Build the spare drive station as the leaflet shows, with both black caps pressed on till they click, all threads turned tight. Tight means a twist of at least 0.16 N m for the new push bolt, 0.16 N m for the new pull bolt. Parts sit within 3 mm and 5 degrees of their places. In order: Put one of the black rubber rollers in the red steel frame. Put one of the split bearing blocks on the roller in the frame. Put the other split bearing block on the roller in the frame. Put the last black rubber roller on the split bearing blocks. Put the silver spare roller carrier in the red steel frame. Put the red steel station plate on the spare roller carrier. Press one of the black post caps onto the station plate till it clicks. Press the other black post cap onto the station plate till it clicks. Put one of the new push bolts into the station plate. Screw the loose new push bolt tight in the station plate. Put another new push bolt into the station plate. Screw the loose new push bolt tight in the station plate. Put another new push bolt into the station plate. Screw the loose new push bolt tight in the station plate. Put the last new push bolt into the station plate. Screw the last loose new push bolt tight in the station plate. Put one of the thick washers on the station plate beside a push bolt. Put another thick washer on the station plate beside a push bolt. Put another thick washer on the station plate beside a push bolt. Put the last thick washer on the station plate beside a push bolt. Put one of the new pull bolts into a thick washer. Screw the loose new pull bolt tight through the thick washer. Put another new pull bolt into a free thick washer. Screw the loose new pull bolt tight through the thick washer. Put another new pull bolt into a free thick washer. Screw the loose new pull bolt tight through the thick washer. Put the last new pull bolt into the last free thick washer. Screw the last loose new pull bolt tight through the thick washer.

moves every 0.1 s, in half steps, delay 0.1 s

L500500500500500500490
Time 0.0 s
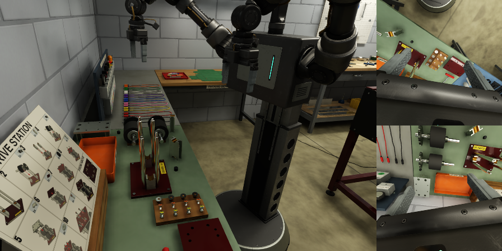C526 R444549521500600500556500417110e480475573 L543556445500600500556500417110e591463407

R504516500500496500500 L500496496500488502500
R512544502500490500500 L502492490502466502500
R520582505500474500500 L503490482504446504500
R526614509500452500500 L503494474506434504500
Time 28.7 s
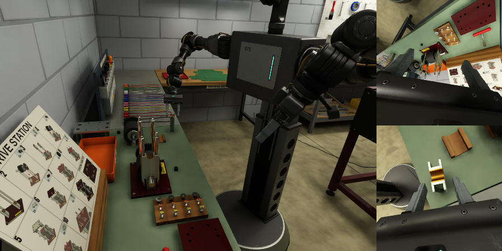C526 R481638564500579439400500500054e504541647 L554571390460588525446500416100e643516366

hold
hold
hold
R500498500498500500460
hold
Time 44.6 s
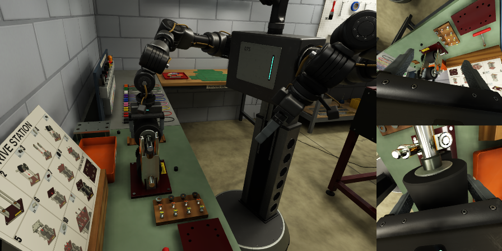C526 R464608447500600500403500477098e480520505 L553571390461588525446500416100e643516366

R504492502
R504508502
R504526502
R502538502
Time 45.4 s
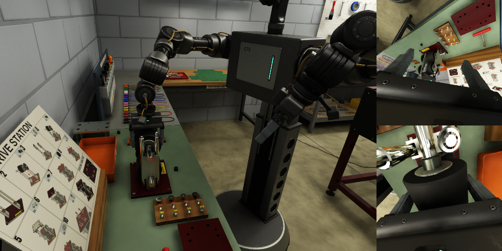C526 R464619447500600500403500477098e480527504 L553571389461588525446500416100e643516366

R504500502
hold
R502502502498500500510
R502502500
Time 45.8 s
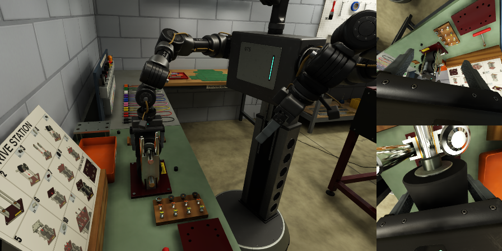C526 R464621447500600500403500477098e481529503 L554571390460588525446500416100e643516366

hold
hold
hold
hold
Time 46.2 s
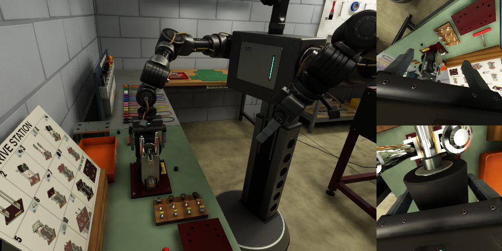C526 R464622447500600500403500477109e480529503 L554571390460588525446499416100e643516366

hold
hold
R500470502
R500438502
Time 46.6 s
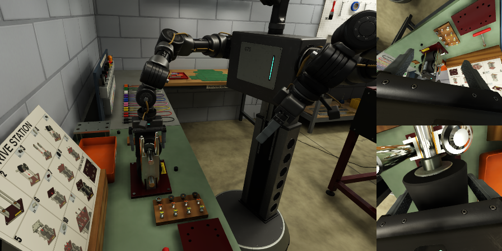C526 R464622447500600500403500477109e480530503 L554571390460588525446500416100e643517366

R500406500
R500394504500504498500e508424508
R495386516502520492500
R485390533502538486460
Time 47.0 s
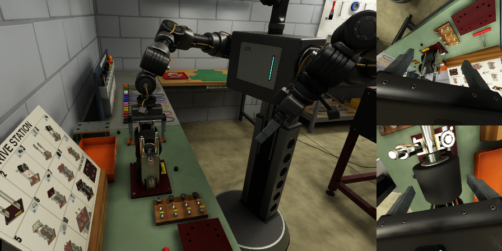C526 R464607447500600499403500478109e480519505 L554571390460588525446500416100e643516366

R468416565501556476460e470448563
R453448592499566470460e445470596
R440484614495576464460e421504629
R438506618489580462460e413536655
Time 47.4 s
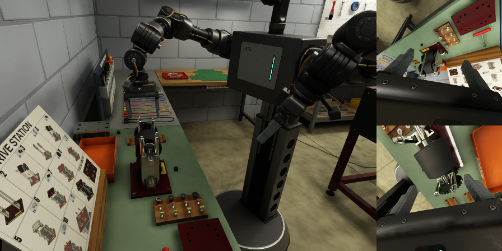C526 R459590457513599498401513509091e476509516 L554571389460588525446500416100e643516366

R436524614483582461460e418560673
R438530606479582463470e434574686
R441534598473582467500
R439536596469582471500
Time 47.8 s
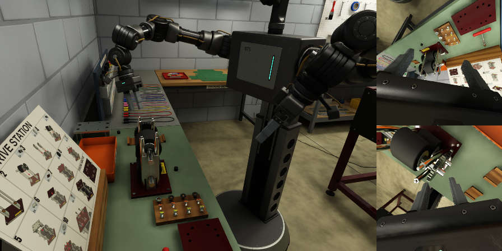C526 R447593479530592476426539555033e460518548 L554571390460588525446500416100e643516366

R437536594465582477500
R433536596463584481500
R433536596461584485500
R431536596458584491500
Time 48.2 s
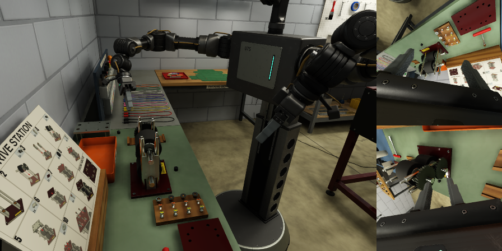C526 R435601497522578442470562572032e459536586 L554571390460588525446500416100e643516366

R429540598456584498500
R426544602456584504500
R426544606458582511500
R426548612459582515500
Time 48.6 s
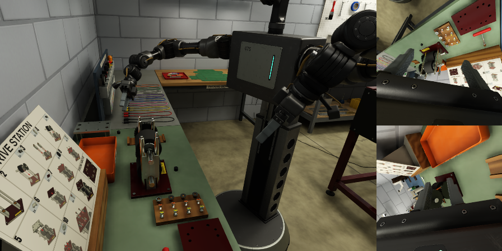C526 R422608516485558420510581558032e473550616 L554571390460588525446500416100e643516366

R426556617461582519500
R428562620465580523500
R432572616473576525500e514574488
R442578604479568525500e507590468
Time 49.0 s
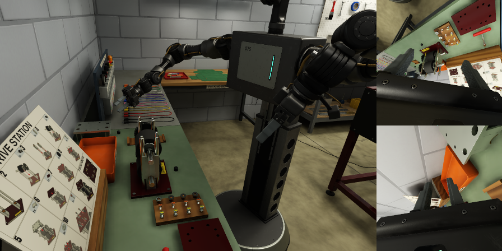C526 R409616535445538426523593530032e483557627 L554571390460588525446500416100e643516366

R461578573485550522500e504594456
R483568537492530514500
R496544510498514508500
R500522500500506502500
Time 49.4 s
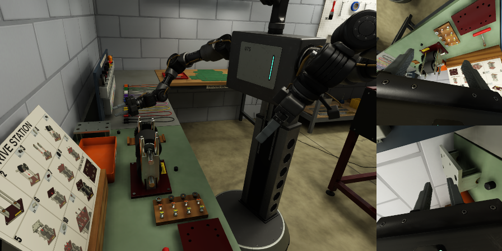C526 R399631553415518451516598509032e484573621 L554571390460588525446500416100e643516366

hold
R502502498
hold
hold
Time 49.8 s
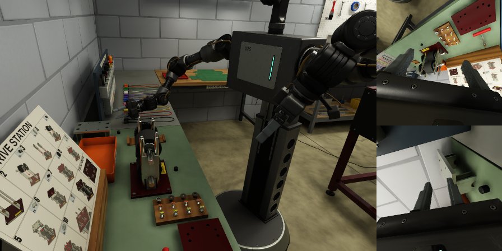C526 R399633554413517453515598508032e485575620 L554571390460588525446500416100e643516366

R500516498
R500532496
R494544494
R486542492
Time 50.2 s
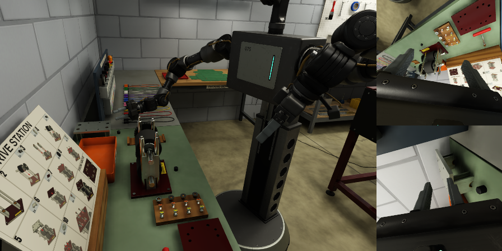C526 R399635553413517453516598508032e485577618 L554571390460588525446500416100e643516366

R473530485
R463518479
R455508474
R455508474
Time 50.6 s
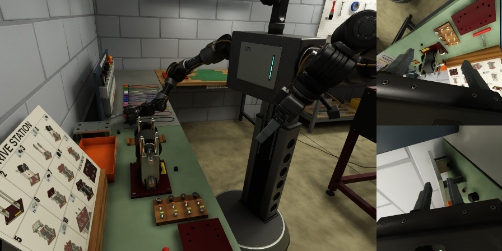C526 R395642551413517453515598508032e484583612 L554571390460588525446500416100e643516366

R457508476
R459508479
R467506483
R476504487
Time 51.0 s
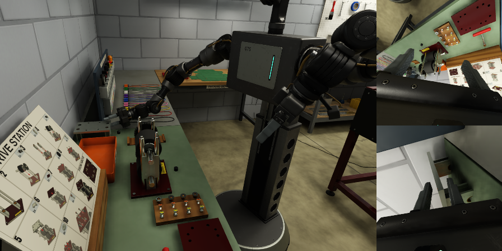C526 R386644546413517453515598508032e482587604 L554571390460588525446500416100e643516366

R488502494
R496502496
hold
hold
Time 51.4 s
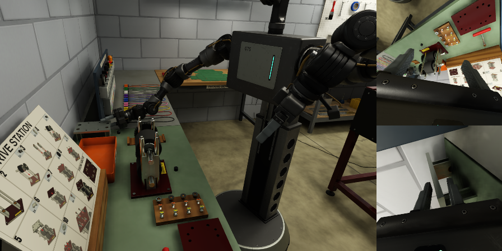C526 R383645544413518453516598508032e481588600 L554571390460588525446500416100e643516366

hold
R500500500500500500468
hold
hold
hold
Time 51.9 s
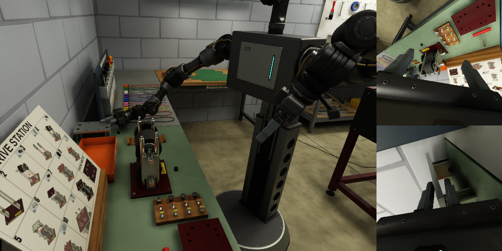C526 R383645544413518453516598508023e481589600 L554571390460588525446500416100e643516366

R502504502502500500500
hold
hold
hold
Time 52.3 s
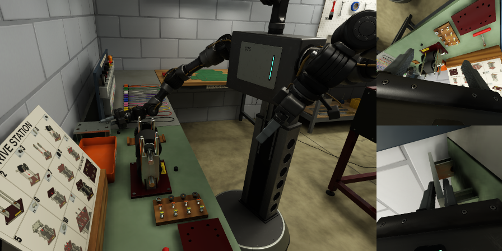C526 R383644544413514453512599507016e481590599 L554571390460588525446500416100e643516366

R502488500498500502500
R500470500494500512500
R500456500489498518500
R504450496491494516500
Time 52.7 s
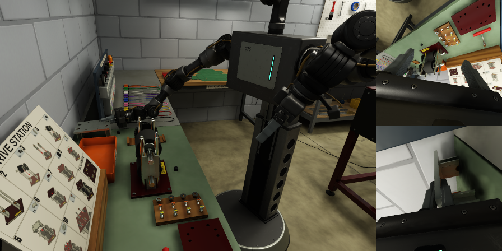C526 R383641544412506453506600503010e482592598 L554571390460588525446500416100e643516366

R513424474492486514500e487470522
R532416449494476508500e481450535
R549416426496468504500e477444535
R555418414494462504500
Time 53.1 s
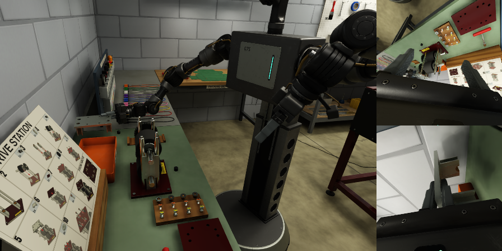C526 R387630538418501443501600501010e481587602 L553571390460588525446500416100e643516366

R557426408494460504500
R557430410494460504500
R559432410494460504500
R559434414494460504500
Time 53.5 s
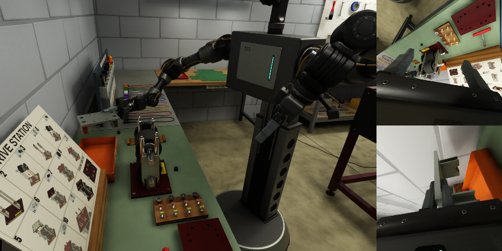C526 R397618521435501424501600501010e477577607 L553571390460588525446500416100e643516366

R559436416494458504500
R559440420494460502500e479476483
R559440422494460502500e479474481
R559440422494460500500e479478477
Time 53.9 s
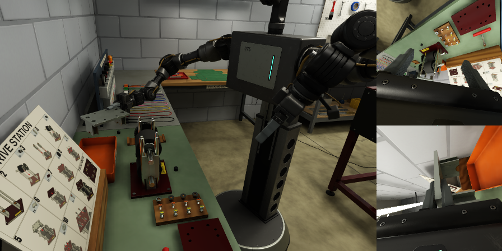C526 R407609508455501411500600501010e474571607 L554571390460588525446500416100e643516366

R561440422494458500500e479482471
R563440422494458500500e477484465
R563440424492460500500e477484461
R563442424492462500500
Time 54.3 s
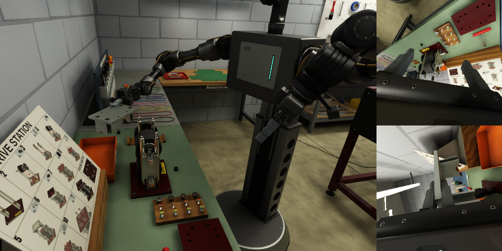C526 R420598492485501401500600501010e470565603 L554571390460588525446500416100e643516366

R565440424494460500500
R565440422496460500500
R567438422494460498500
R569438420494462498500
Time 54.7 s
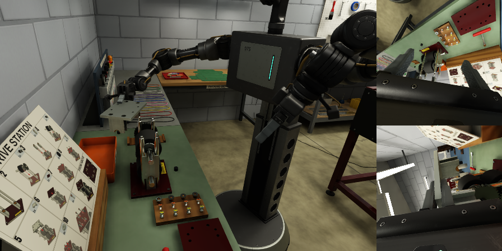C526 R432588477512501401500600501010e465561594 L554571390460588525446500416100e643516366

R571438420494462498500
R571436418496462498500
R569444424496466496500
R560452432496472496500
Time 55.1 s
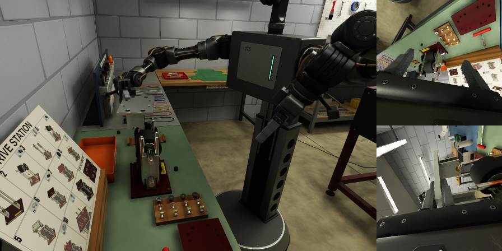C526 R445578462537501407500600501010e460556581 L554571390460588525446500416100e643516366

R540484455496482496500
R521508479496490498500
R506518496
R502504502494500496500
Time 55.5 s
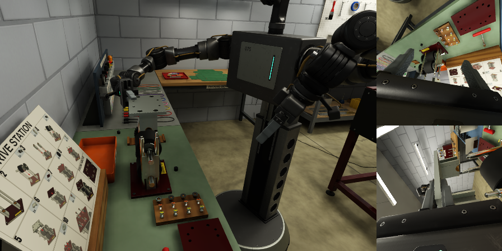C526 R452575454548501412500600501010e459555570 L554571389460588525446500416100e643516366

hold
R504494502494500494500
hold
hold
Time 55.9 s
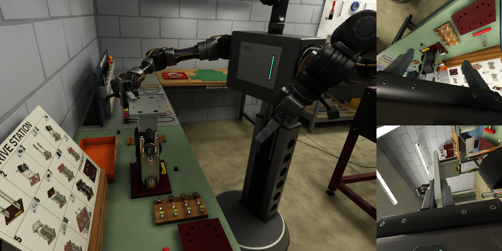C526 R452577454548499412501600499010e459557570 L554571390460588525446500416100e643516366

R500494500496500496500
hold
hold
R504506502
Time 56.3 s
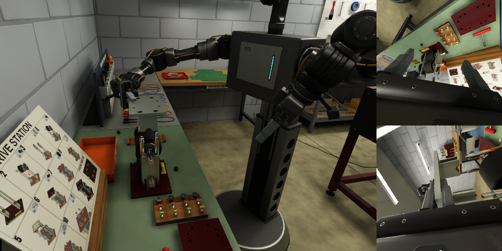C526 R451577454548498412501600499010e459557569 L554571390460588525446500416100e643516366

R504518502
R504526502498500498500
R502522500
R502512500
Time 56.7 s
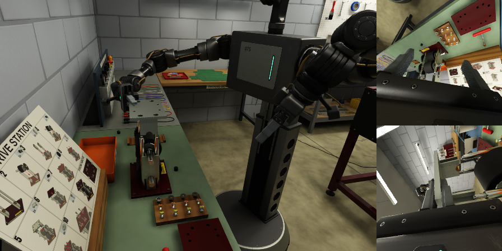C526 R452580454548499412501600499010e460559569 L554571390460588525446500416100e643516366

R504502500
hold
hold
R502494502
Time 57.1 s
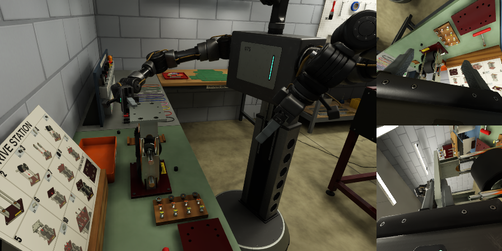C526 R452582454548499412501600499010e460560568 L554571390460588525446500416100e643516366

hold
hold
R502492502
R504490502
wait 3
